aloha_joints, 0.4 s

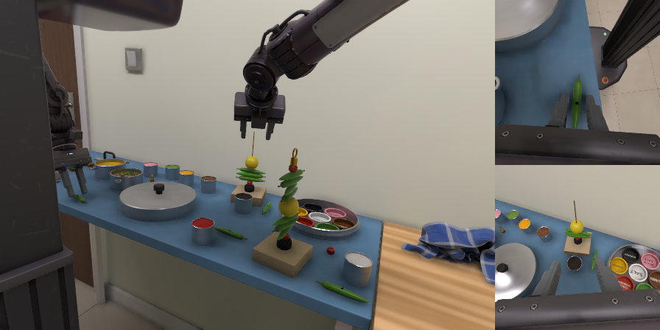R joints 55 69 -105 133 -1 -39 69, 382 -102 1065, 56 41 -72, 59 -81 0, 51. L joints -10 80 -65 96 -17 12 -2, 142 343 848, -1 -48 -88, -100 3 0, 25. Torso joints 945. Base. Camera -233 -510 1188, 79 55 -27, 59 -81 7
[-0.173, 1.389, -1.126, 1.673, -0.291, 0.217, -0.037, 0.23, 0.963, 1.211, -1.836, 2.329, -0.013, -0.685, 1.197, 0.47, 0.945, 0.000, 0.000, 0.000]

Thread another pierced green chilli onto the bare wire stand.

[-0.165, 1.351, -1.127, 1.630, -0.303, 0.218, -0.053, 0.23, 0.963, 1.211, -1.836, 2.328, -0.012, -0.685, 1.196, 0.47, 0.946, 0.000, 0.000, 0.000]
